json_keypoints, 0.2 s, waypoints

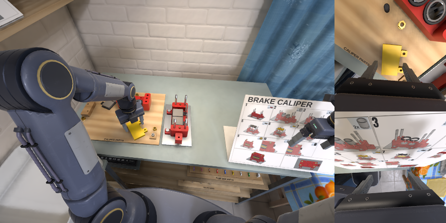R 382 -420 991, 0 0 -100, 12 -99 0, 100. L 408 252 872, 0 0 -100, 68 -74 0, 70. Base. Head 12 50. Camera 48 15 1461, 62 13 -77, 20 -98 0
{"right": {"points": [382.0, -419.5, 1111.2, 375.2, -360.5, 990.9, 389.6, -479.5, 991.4]}, "left": {"points": [408.4, 252.5, 992.1, 438.7, 219.0, 872.1, 377.5, 285.5, 872.2]}, "base": [0.0, 0.0, 0.000], "head": [0.203, 0.878]}

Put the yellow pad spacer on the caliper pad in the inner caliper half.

{"right": {"points": [381.8, -419.4, 1111.2, 375.0, -360.4, 991.0, 389.3, -479.5, 991.5]}, "left": {"points": [408.8, 252.2, 989.0, 439.1, 218.8, 868.9, 378.0, 285.4, 869.0]}}
